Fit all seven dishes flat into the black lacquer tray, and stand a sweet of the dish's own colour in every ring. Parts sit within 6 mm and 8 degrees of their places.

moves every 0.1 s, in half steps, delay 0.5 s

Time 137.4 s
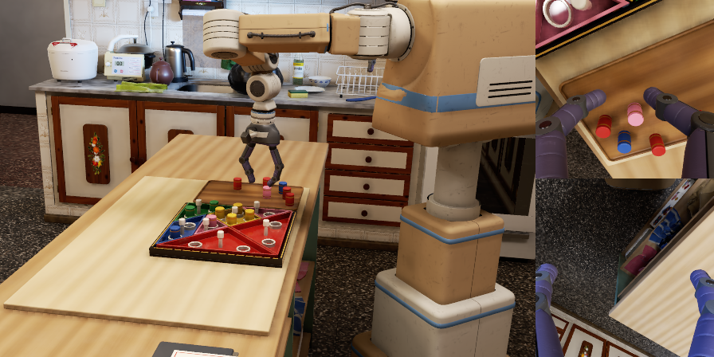C519 R593569715500600500411500454126t500426646i500574647e646496705 L503631636500600500412500548036t500527646i500474646e481538591

L507516508
L503510499
hold
L503498499500500500500
hold
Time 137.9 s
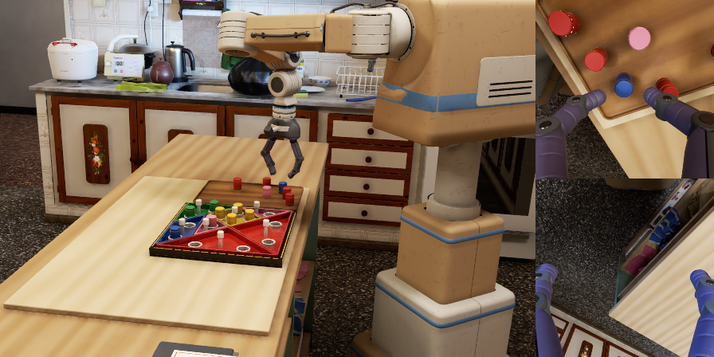C519 R593569715500600500411500454126t500426646i500574647e646496705 L515633657500600500412500548036t500527646i500474646e488540617

hold
L504506497t500495500i500505500
L504514497500502500500
L504518497t500495500
L503518499t500495500i500504500
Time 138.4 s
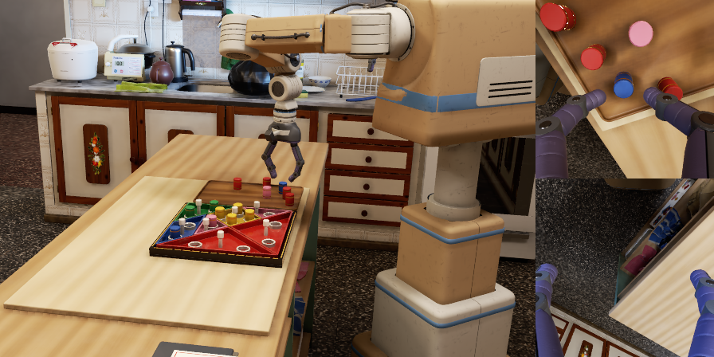C519 R593569715500600500411500454126t500426646i500574647e646496705 L515636657500600500412500548036t500527646i500474646e488542619

L503512499t500495500i500504500
L503506499t500495500i500504500
Lt500495500i500504500
Lt500499500i500501500
Lt500497498i500505498
